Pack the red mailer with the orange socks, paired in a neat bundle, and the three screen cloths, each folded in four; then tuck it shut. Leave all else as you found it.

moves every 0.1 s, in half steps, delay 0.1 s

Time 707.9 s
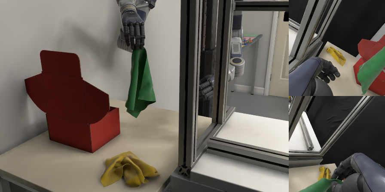C520 R495549523506597477525476406001t515542622i521556624m504559624r488555622l472557609e479559613 L548597537408538508508500600045t515483624i521423625m504423625r487423622l472421609e615557631

hold
hold
hold
hold
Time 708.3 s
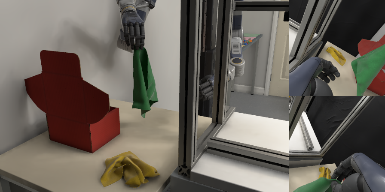C520 R495549523506597477525476406001t515542622i521556624m504559624r488555622l472557609e479559613 L548597537408538508508500600045t515483624i521423625m504423625r487423622l472421609e615557631

hold
hold
hold
hold
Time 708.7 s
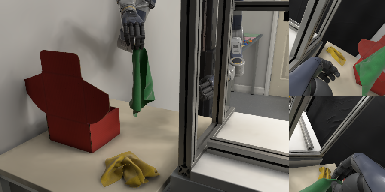C520 R495549523506597477525476406001t515542622i521556624m504559624r488555622l472557609e479559613 L548597537408538508509500600045t515483624i521423625m504423625r487423622l472421609e615557631

hold
hold
hold
hold
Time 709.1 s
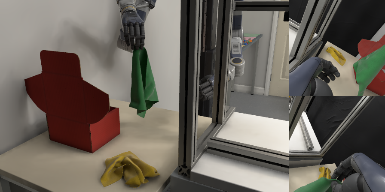C520 R495549523506597477525476406001t515542622i521556624m504559624r488555622l472557609e479559613 L548597537408538508509500600045t515483624i521423625m504423625r487423622l472421609e615557631

hold
hold
hold
hold
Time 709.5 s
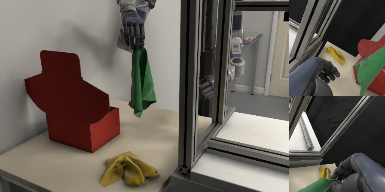C520 R495549523506597477525476406001t515542622i521556624m504559624r488555622l472557609e479559613 L548597537408538508509500600045t515483624i521423625m504423625r487423622l472421609e615557631

hold
hold
hold
hold
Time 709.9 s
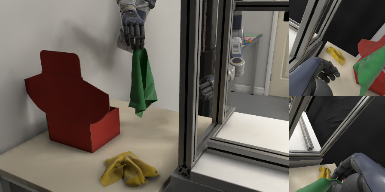C520 R495549523506597477525476406001t515542622i521556624m504559624r488555622l472557609e479559613 L548597537408538508509500600045t515483624i521423625m504423625r487423622l472421609e615557631

hold
hold
hold
hold
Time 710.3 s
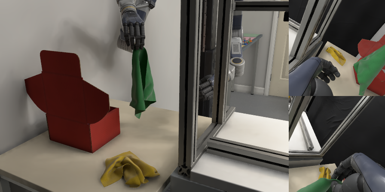C520 R495549523506597477525476406001t515542622i521556624m504559624r488555622l472557609e479559613 L548597537408538508509500600045t515483624i521423625m504423625r487423622l472421609e615557631

hold
hold
hold
hold
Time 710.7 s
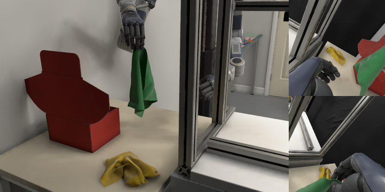C520 R495549523506597477525476406001t515542622i521556624m504559624r488555622l472557609e479559613 L548597537408538508509500600045t515483624i521423625m504423625r487423622l472421609e615557631

hold
hold
hold
hold
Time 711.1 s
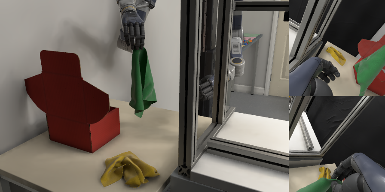C520 R495549523506597477525476406001t515542622i521556624m504559624r488555622l472557609e479559613 L548597537408538508509500600045t515483624i521423625m504423625r487423622l472421609e615557631

hold
hold
hold
hold
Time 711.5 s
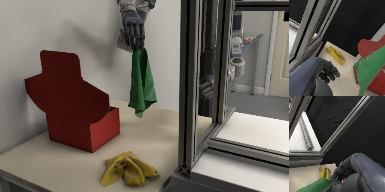C520 R495549523506597477525476406001t515542622i521556624m504559624r488555622l472557609e479559613 L548597537408538508509500600045t515483624i521423625m504423625r487423622l472421609e615557631

hold
hold
hold
hold
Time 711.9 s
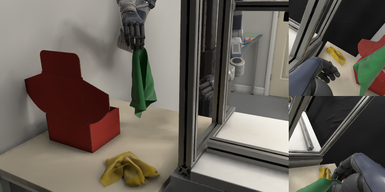C520 R495549523506597477525476406001t515542622i521556624m504559624r488555622l472557609e479559613 L548597537408538508509500600045t515483624i521423625m504423625r487423622l472421609e615557631

hold
hold
hold
hold
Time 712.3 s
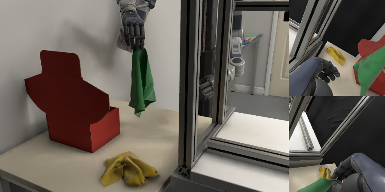C520 R495549523506597477525476406001t515542622i521556624m504559624r488555622l472557609e479559613 L548597537408538508509500600045t515483624i521423625m504423625r487423622l472421609e615557631

hold
hold
hold
hold
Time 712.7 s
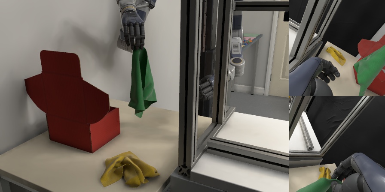C520 R495549523506597477525476406001t515542622i521556624m504559624r488555622l472557609e479559613 L548597537408538508509500600045t515483624i521423625m504423625r487423622l472421609e615557631

hold
hold
hold
hold
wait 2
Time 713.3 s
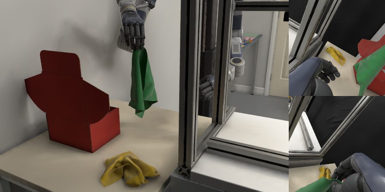C520 R495549523506597477525476406001t515542622i521556624m504559624r488555622l472557609e479559613 L548597537408538508509500600045t515483624i521423625m504423625r487423622l472421609e615557631

hold
hold
hold
hold
R502498503496494505500
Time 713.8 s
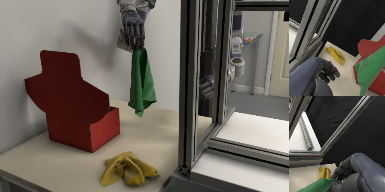C520 R495549523506597477525476406001t515542622i521556624m504559624r488555622l472557609e479559613 L548597537408538508509500600045t515483624i521423625m504423625r487423622l472421609e615557631

R503496505492490511500
R504496507491488512500
R504496507489488513500
R503496505489490513500
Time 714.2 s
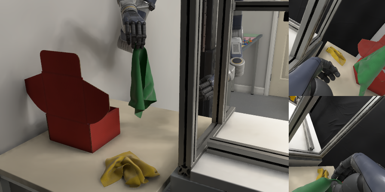C520 R495548523501596472533473410001t515542622i521556624m504559624r488555622l472557609e479560615 L548597537408538508509500600045t515483624i521423625m504423625r487423622l472421609e615557631

R503496505491490512500
R503496505491488512500
R503496505491488512500 L501500502
R501498506491488512500
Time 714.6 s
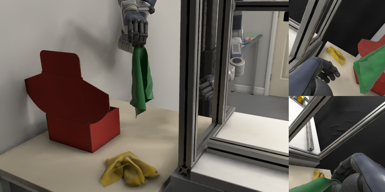C520 R495548524495593464543470415001t515542622i521556624m504559624r488555622l472557609e480561617 L548597537408538508509500600045t515483624i521423625m504423625r487423622l472421609e615557631

R501498506491488512500
R504496507489490513500
R504496507489490513500
R503498505491488512500
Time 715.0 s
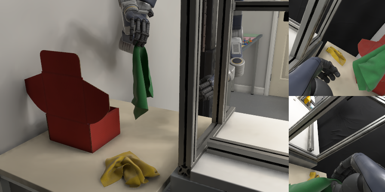C520 R496547524489589457553468421001t515542622i521556624m504559624r488555622l472557609e480562620 L548597537408538508509500600045t515483624i521423625m504423625r487423622l472421609e615557631

R503498505491488512500
R501496506491488512500
R501496506490488510500
R503498505490488510500
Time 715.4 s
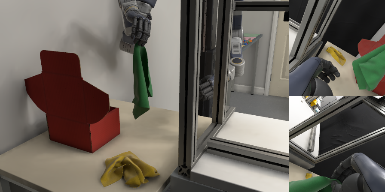C520 R496546525486585449563468429001t515542622i521556624m504559624r488555622l472557609e481563622 L548597537408538508509500600045t515483624i521423625m504423625r487423622l472421609e615557631

R503498505489490513500
R503498505489490513500
R503498505491488512500
R501496506491488512500
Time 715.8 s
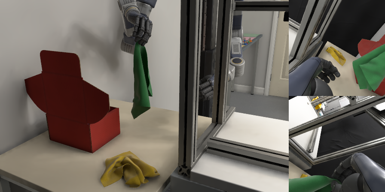C520 R496546525483579441571469437001t515542622i521556624m504559624r488555622l472557609e482565625 L548597537408538508509500600045t515483624i521423625m504423625r487423622l472421609e615557631

R501496506491490512500
R501498506491490512500
R501498506491488512500
R503498505491488512500
